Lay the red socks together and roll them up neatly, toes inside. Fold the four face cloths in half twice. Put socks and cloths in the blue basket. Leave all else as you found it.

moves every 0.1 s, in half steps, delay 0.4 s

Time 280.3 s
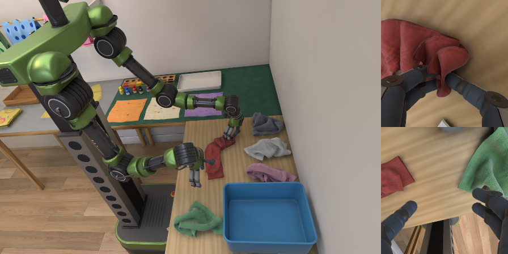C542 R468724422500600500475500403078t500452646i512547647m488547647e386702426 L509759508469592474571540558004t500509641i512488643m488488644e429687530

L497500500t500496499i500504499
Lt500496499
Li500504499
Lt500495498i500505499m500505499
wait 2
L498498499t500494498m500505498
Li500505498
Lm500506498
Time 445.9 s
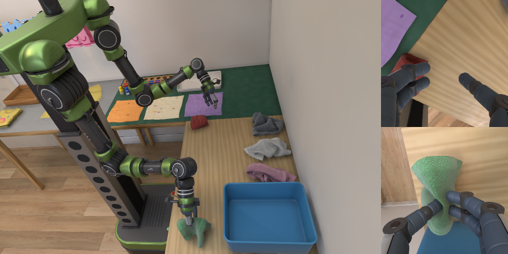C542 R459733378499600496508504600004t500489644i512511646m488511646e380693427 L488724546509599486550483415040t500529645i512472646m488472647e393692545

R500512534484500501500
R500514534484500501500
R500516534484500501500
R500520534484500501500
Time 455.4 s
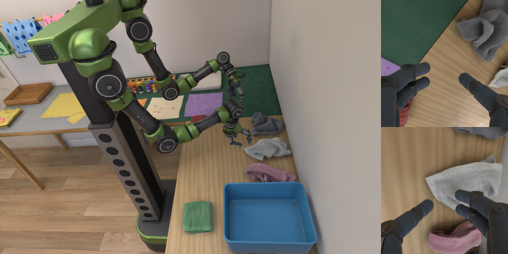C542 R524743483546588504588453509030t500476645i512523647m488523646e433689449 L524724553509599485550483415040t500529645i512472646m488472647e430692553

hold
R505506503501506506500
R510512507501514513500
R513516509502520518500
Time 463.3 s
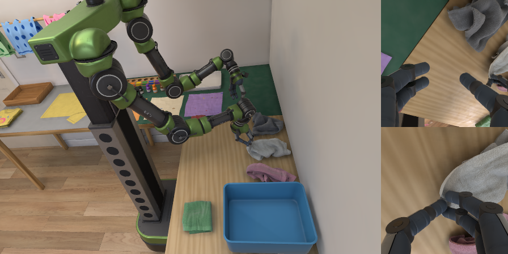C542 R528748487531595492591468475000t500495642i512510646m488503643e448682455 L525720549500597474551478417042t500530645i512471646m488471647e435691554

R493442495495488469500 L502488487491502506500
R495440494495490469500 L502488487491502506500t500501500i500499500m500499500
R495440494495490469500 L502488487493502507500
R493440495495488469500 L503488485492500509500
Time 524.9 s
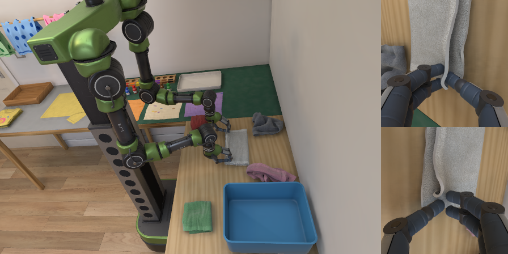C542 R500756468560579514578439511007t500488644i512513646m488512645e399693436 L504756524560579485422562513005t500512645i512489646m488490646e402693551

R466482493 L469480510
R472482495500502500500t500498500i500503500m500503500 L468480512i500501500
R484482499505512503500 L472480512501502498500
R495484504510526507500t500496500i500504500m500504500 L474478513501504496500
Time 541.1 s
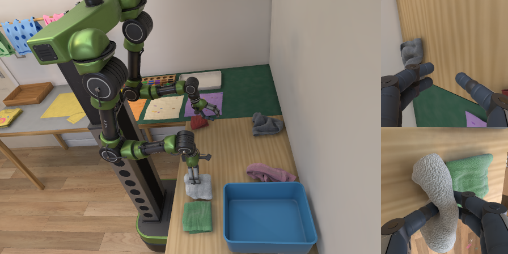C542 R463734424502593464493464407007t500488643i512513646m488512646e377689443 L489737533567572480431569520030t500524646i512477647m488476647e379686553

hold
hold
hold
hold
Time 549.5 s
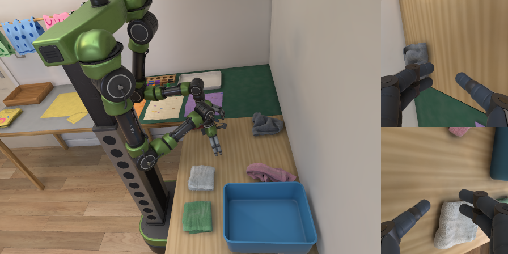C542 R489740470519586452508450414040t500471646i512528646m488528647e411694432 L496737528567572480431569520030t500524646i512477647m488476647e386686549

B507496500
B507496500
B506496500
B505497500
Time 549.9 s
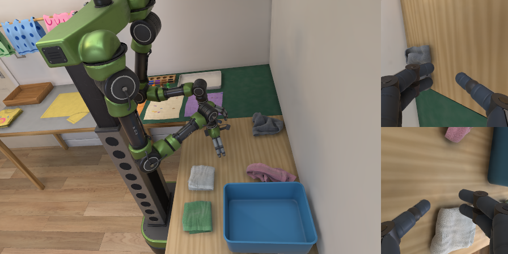C542 R493740468519586452508450414040t500471646i512528646m488528647e414694429 L500737526567572480431569520030t500524646i512477647m488476647e389686546

B504498500
B503498500
B502499500
hold
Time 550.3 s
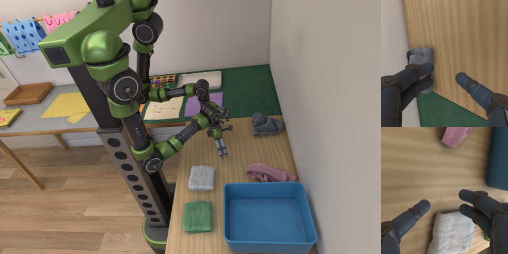C542 R496740466519586452508450414040t500471646i512528646m488528647e417694427 L503737524567572480431569520030t500524646i512477647m488476647e392686544

hold
hold
hold
hold
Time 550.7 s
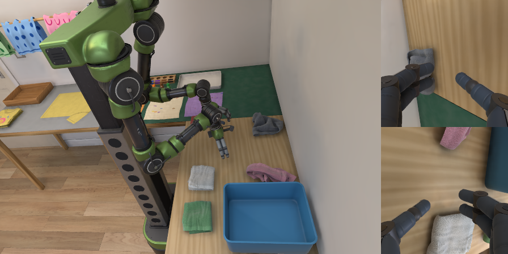C542 R497740465519586452508450414040t500471646i512528646m488528647e419694426 L504737523567572480431569520030t500524646i512477647m488476647e393686543

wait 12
R499492487500500493500t500501500i500499500m500499500 L511500498500504500500
R500486476499500484500i500500501m500499500 L523500494500508500500t500499500
R501484467499502480500t500504499i500497500m500497500 L533500491500510500500m500501500
R502482465499502477500t500502500m500498500 L534502490500512500500
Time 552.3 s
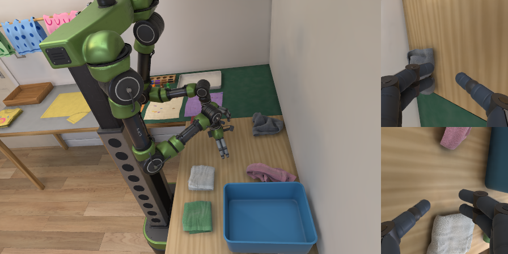C542 R497740465519586452508450414040t500471646i512528646m488528647e419694426 L504737523567572480431569520030t500524646i512477647m488476647e393686543

R504482466499500477500t500504499i500497499m500497499 L535502485500512500500
R503482468499500477500t500499500i500499500m500500501 L536502484500512500500t500499500
R505484469499500477500t500500501i500499500m500499500 L537502482500512500500t500499500i500501500
R503484471499502477500t500499500i500501500m500501500 L535502481500512500500t500501500
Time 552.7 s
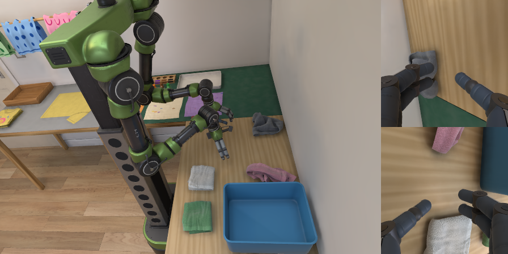C542 R497738461525584452504450414036t500473645i512527647m488526646e415693423 L508737522566572477432569523030t500524645i512477647m488477647e397688542

R502484472499502477500t500504499i500498499m500497499 L536502479500510500500t500501500
R503484475499502477500t500502500i500498500m500498500 L538502477500512500500t500501500m500501500
R503484478497500476500t500503500i500498500m500498500 L539502476500512500500t500499500
R502484480500500476500t500506498i500495499m500495499 L539502471500514500500t500499500
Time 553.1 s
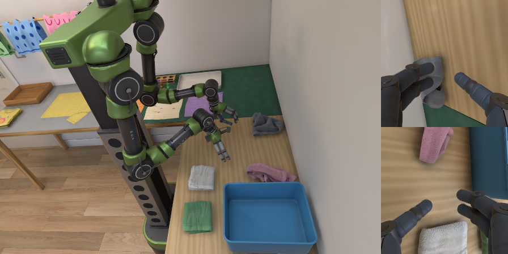C542 R498735456536580452497449414034t500474646i512525646m488525647e408692419 L514737519564572473434569528028t500523645i512477647m488477647e404690541

R501486481506494477500t500499500i500499500m500499500 L542502468500516497500
R504486481511488481500t500498501 L541502463500516497500
R502486480515484481500m500502501 L541502458500518500500
R504486481517484483500 L542502454500516500500
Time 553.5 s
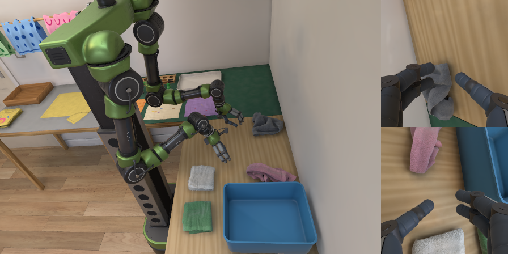C542 R500732451547573451489449414029t500477645i512523646m488523646e402691415 L521738515561572468436569533028t500523645i512478647m488478646e412692540

R503486482518484481500 L544502450500516500500
R503486482518482481500 L544504448498516499500
R501486484517482483500 L543504445498518499500
R501486484517482483500 L541504441498518499500
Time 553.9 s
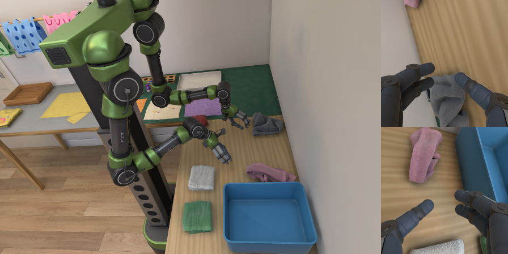C542 R501730448558570459489457410029t500476646i512522646m488522646e394688411 L529739509558572462440570539028t500523645i512478647m488478646e421693539

R503486485517484483500 L541504441500516500500
R503488485518484481500t500501500m500499500 L541504438500516500500t500499500
R503488485518482481500 L541504438500516500500i500501500m500501500
R502488487518482481500 L541504438498516499500
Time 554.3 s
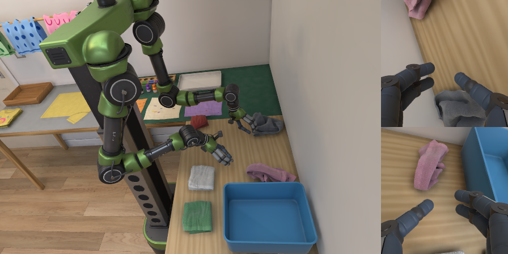C542 R501728445569568473495468405030t500476646i512522646m488523647e383684412 L536740499555571456444570545028t500523645i512478647m488478646e431694537

R505488489518482481500 L539506440498516499500
R505488493517482483500 L538506439498516499500
R505490493517482483500 L535508439500516500500
R503488495517484483500 L535508439498514499500
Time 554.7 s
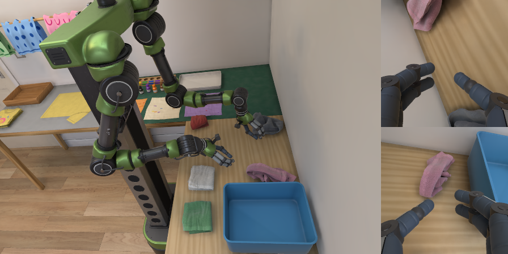C542 R502726443578562488502479402029t500477646i512522646m488522647e375681420 L544741488550571451449570550027t500522645i512478646m488479646e442693534

R502492497514488488500 L533510438498512499500
R501494498507494493500 L532512437498510499500
L531514434501512498500
L530514433501512498500
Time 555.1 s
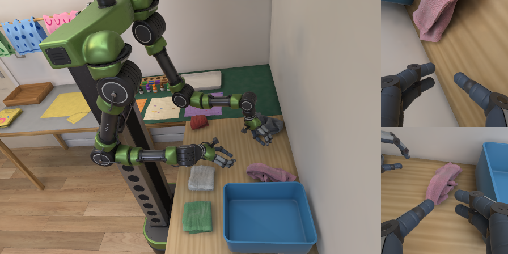C542 R504724442584554503511489401028t500477646i512522646m488522647e373681432 L551742477545571446454571554026t500522645i512479646m488479646e452690529

R497500500 L530516433498512499500
L528518432498510499500
L528518432498510499500
L525516432498510499500
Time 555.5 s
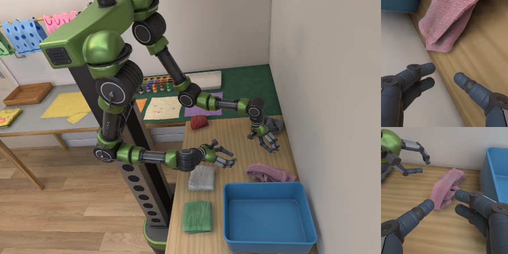C542 R504723442586550508514493401028t500477646i512522646m488522647e375681438 L557745466542570442459571557026t500522645i512479646m488479646e461687524

L518510454500508500500
hold
hold
L497498500
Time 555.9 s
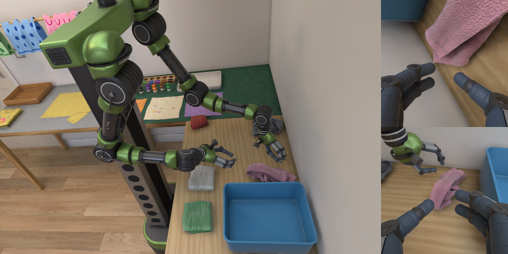C542 R504723442586550508514493401028t500477646i512522646m488522647e375681438 L562748453538570439463572559026t500522645i512479646m488479646e471681517

hold
hold
hold
R499498502
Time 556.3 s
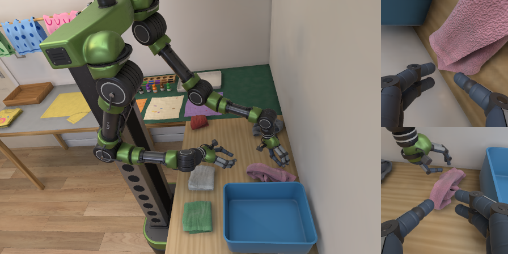C542 R504723442586550508514493401028t500477646i512522646m488522647e375681438 L564749449536570438464572560026t500522645i512479646m488479646e476677513

Re500508500 Le499510502
R497496500e497518500 L499496502e496522502
Re497528500 Le494536505
Re497536500 Le494544505
R499498502e497542500 Le495548504
Re498542499 Le495548504
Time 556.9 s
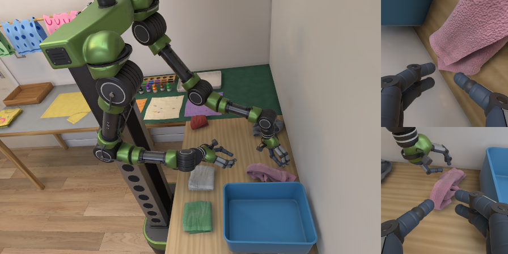C542 R504723442586550508514493401028t500477646i512522646m488522647e375681437 L564749449536570438465572560026t500522645i512479646m488479646e476678513

R499498502e500540500 L499500502e496544502
Re500536500 Le496538502
R497500500
Re500518500 Le500518500
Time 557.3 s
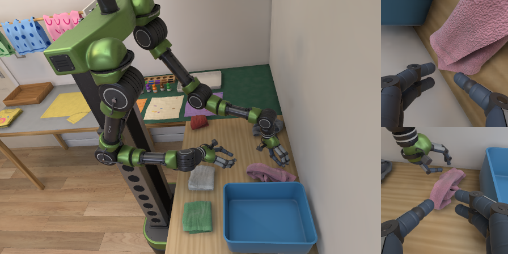C542 R504723442586550508514493401028t500477646i512522646m488522647e374687438 L564749449536570438464572560026t500522645i512479646m488479646e475685513

hold
hold
hold
hold
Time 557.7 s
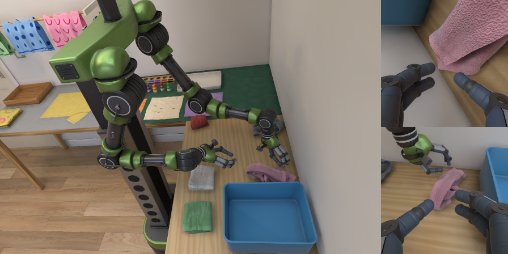C542 R504723442586550508514493401028t500477646i512522646m488522647e374693438 L564749449536570438464572560026t500522645i512479646m488479646e474692514

R499500502 L499502494504508501500t500501500i500499500m500499500
L499506487508516503500t500503500i500498500m500497500
L500508483511522505500
L500510483513524506500t500503500i500497500m500497500
L500510486514526505500
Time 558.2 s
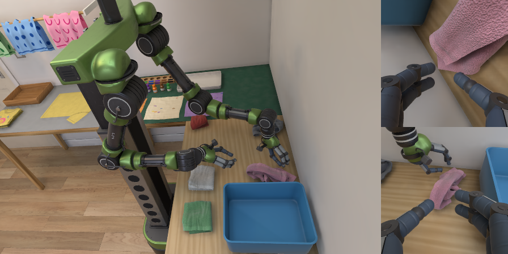C542 R504723442586550508514493401028t500477646i512522646m488522647e374694438 L564749449536570438464572560026t500522645i512479646m488479646e474693514

L499508487514526505500t500502500i500497500m500498500
L500508490512524504500t500502500m500498500
L500508493512522504500
L500510497508516503500
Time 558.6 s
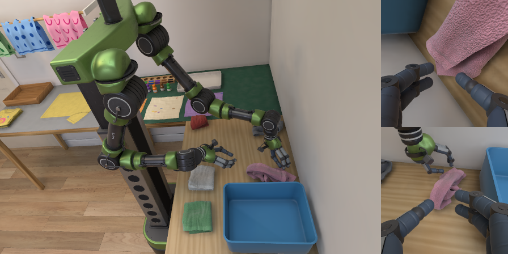C542 R504723442586550508514493401028t500477646i512522646m488522647e374694438 L564751446528574439470567568031t500525645i512477647m488476646e479689510

L500510497
L498510499
L497508498
L498504496
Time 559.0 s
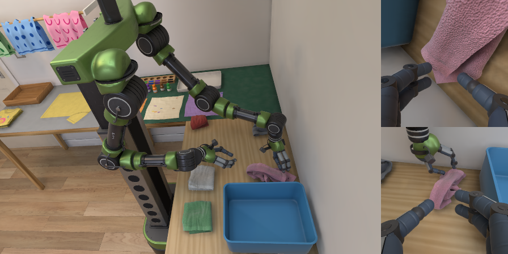C542 R504723442586550508514493401028t500477646i512522646m488522647e374694438 L564753444517579441479561577036t500527646i512474647m488474647e484683506

L498502496
L500500493
L500498490
L501498488
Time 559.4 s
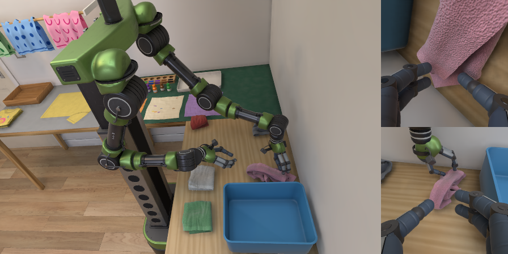C542 R504723442586550508514493401028t500477646i512522646m488522647e374694438 L564755444514580442481559578036t500527646i512474647m488474647e486680504

L499498487
L501498484
L501498481
L501498481
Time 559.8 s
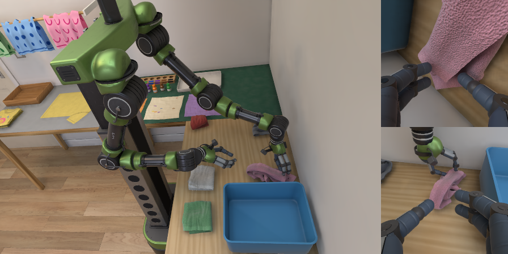C542 R504723442586550508514493401028t500477646i512522646m488522647e374694438 L564755442514580442481559578036t500527646i512474647m488474647e487679503

L501498481
L500496486
hold
hold
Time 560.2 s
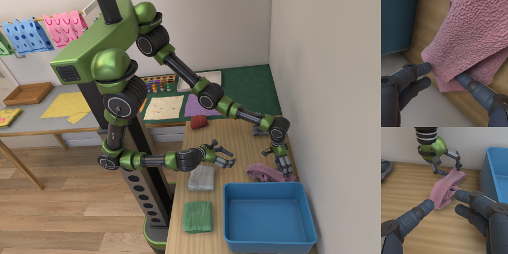C542 R504723442586550508514493401028t500477646i512522646m488522647e374694438 L565755439514580442481559578036t500527646i512474647m488474647e489676501

hold
hold
hold
L498498503
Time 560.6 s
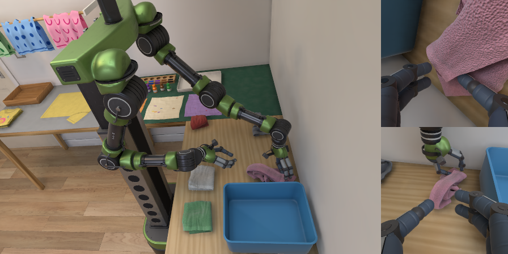C542 R504723442586550508514493401028t500477646i512522646m488522647e374694438 L565755437514580442481559578036t500527646i512474647m488474647e491673499

L499500504
hold
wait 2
L498496503
L498494503t500496499i500503499m500503499
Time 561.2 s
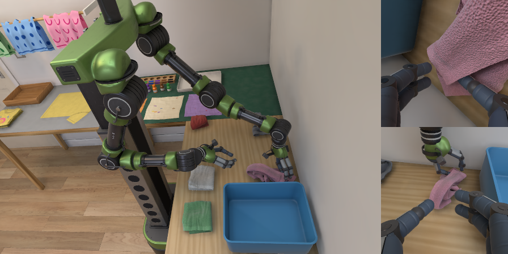C542 R504723442586550508514493401028t500477646i512522646m488522647e374694438 L565755437514580442481559578036t500527646i512474647m488474647e491673499

L498494503t500497500i500503500m500503500
L498494503t500497499
L498494503t500492498i500506499m500506499
L497494505t500496500i500504500m500504500
L497496505i500504500m500504500
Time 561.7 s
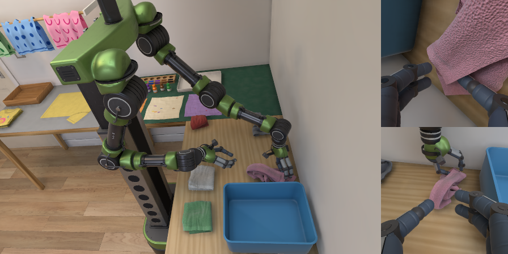C542 R504723442586550508514493401028t500477646i512522646m488522647e374694438 L565755437514580442481559578033t500526645i512475646m488475646e491674499

L497498505t500498502i500503501m500503501
L497498505t500497501i500504501m500504501
L497498505t500497499i500502499m500502499
L497498508t500497500i500503500m500503500
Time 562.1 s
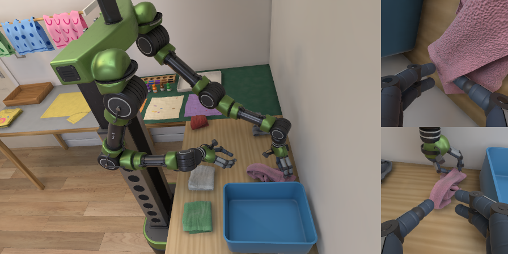C542 R504723442586550508514493401028t500477646i512522646m488522647e374694438 L565754437514580442481559578023t500520644i512480646m488480646e490674500

L497498508t500496499i500503499m500503499
L497498508t500492497i500506498m500506498
L498498506t500496500i500504500m500504500
L498498506i500503501m500503501
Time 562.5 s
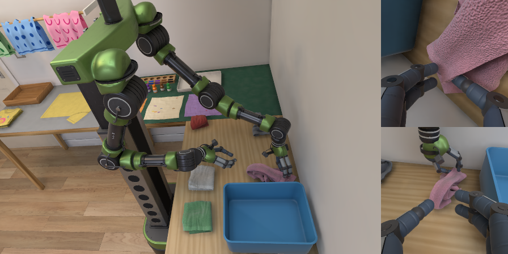C542 R504723442586550508514493401028t500477646i512522646m488522647e374694438 L565754438514580442481559578017t500517645i512483646m488483646e489675500

L497498505t500500502i500502501m500502501
L497498505t500497501i500504501m500504501
Lt500496500i500505500m500505500
Lt500495500i500505500m500505500
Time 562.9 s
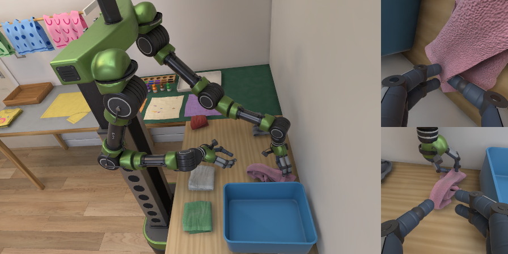C542 R504723442586550508514493401028t500477646i512522646m488522647e374694438 L565754439514580442481559578007t500512644i512488646m488488646e489676501

Lt500495500i500506500m500506500
Lt500494500i500506500m500506500
Lt500498499i500508499m500507499
Lt500494498i500506498m500505498
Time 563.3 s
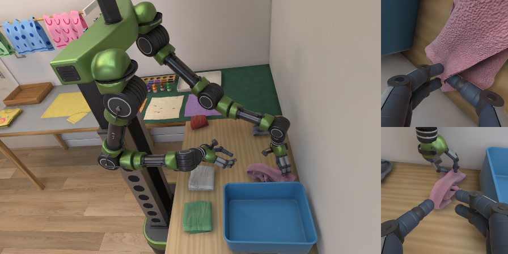C542 R504723442586550508514493401028t500477646i512522646m488522647e374694438 L564754439514580442481559578001t500510646i512491647m488491647e488677502

Lt500487494i500511495m500510495
Lt500480490i500515492m500514493
Lt500479490i500517492m500515493
Lt500480490
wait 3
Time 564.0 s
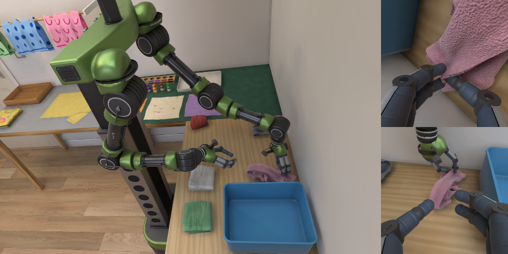C542 R504723442586550508514493401028t500477646i512522646m488522647e374694438 L564754440514580442481559578000t500508646i512494648m488495647e488677502

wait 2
L498490503498496499500
L495482507496490499500
L493474510492486497500
L491470513492486497500
L490466515492486497500
L490464518492486497500
L489464519491486496500
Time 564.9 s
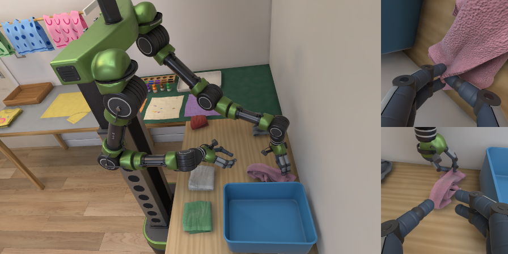C542 R504723442586550508514493401028t500477646i512522646m488522647e374694438 L564753440516580442479561577000t500508646i512494648m488495647e487679502

L489462519490486498500
L488460521488482496500
L486456524486476495500
L484454530486472495500
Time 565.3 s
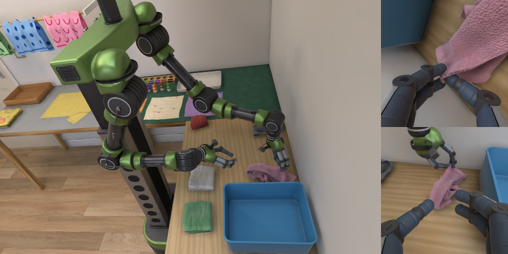C542 R504723442586550508514493401028t500477646i512522646m488522647e374694438 L563746443524576440473565571000t500508646i512494648m488495647e480687508

L480450535485472494500
L480448540485472494500
L479446541486472493500
L478444543486472493500
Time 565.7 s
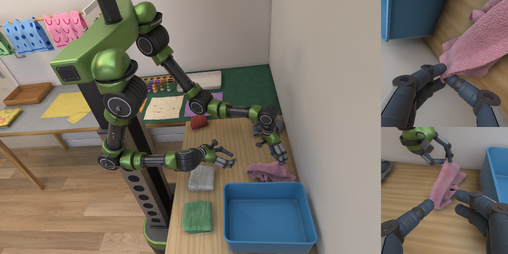C542 R504723442586550508514493401028t500477646i512522646m488522647e374694438 L561740446532571438467570563000t500507646i512494648m488495647e475691512

L478444543485472494500
L478442543485472494500
L479442541485470494500
L480442540485472494500
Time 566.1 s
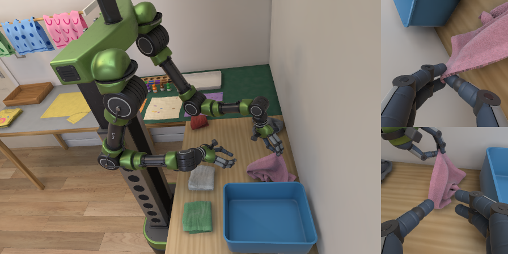C542 R504723442586550508514493401028t500477646i512522646m488522647e374694438 L558731453545565439460576551000t500507646i512495648m488495647e467697518

L480442535486472493500
L481442531487476491500
L482444526490478490500
L483444525491480489500
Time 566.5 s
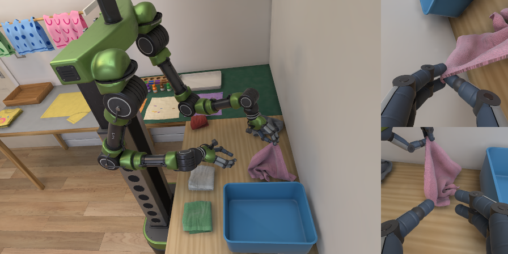C542 R504723442586550508514493401028t500477646i512522646m488522647e374694438 L555720460558557442455582536000t500507646i512495648m488495647e459702523

L483444525491482489500
L485444526489482488500
L485444526489482488500
L486442524489482488500
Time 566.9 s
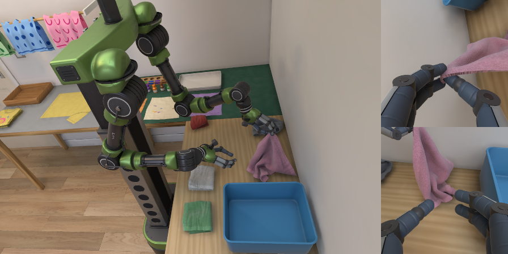C542 R504723442586550508514493401028t500477646i512522646m488522647e374694438 L552710466569550448455586523000t500507646i512495648m488495647e453704526

L484442523491482489500
L485442521492482487500
L486442520492482487500
L485442519492482487500
